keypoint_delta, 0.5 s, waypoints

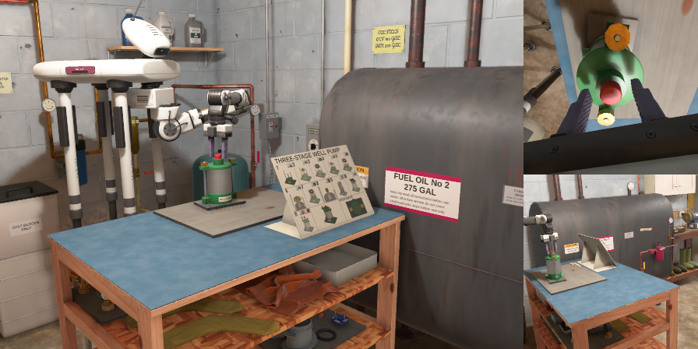R -177 327 1866, -1 100 -4, 81 -1 -58, 54. Base. Camera 542, 0 21 98, 100 1 0

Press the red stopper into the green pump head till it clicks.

R498473495498500503498501503
